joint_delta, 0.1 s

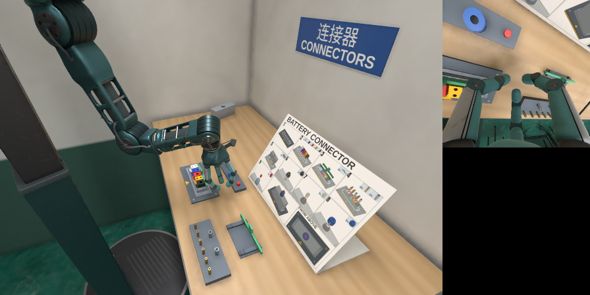R joints 58 12 100 32 -114 72, 316 -308 879, 3 -27 -96, -52 -83 21, 25, tips 0 -21 152, 18 10 152, -18 10 153. Torso joints 745. Base. Camera -83 -735 1432, 56 60 -56, 72 -69 -2

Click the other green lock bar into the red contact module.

R491529453383505257501t500500500i500500500m499500500 B500500500
